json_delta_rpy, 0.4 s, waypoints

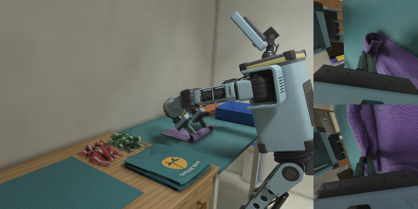R 439 -62 847, -73 20 -65, 66 0 -75, 9. L 438 101 848, -73 -20 -65, 67 0 -74, 5. Base. Camera -267 1374 1381, 60 -76 -24, -78 -62 2

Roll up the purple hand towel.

{"right": {"position": {"x": 17.6, "y": -0.6, "z": -8.0}, "rotation": {"roll": -0.3, "pitch": 1.8, "yaw": 0.0}, "grip": 0.04}, "left": {"position": {"x": 16.8, "y": 0.6, "z": -8.8}, "rotation": {"roll": 0.3, "pitch": 2.0, "yaw": -0.1}, "grip": 0.03}}
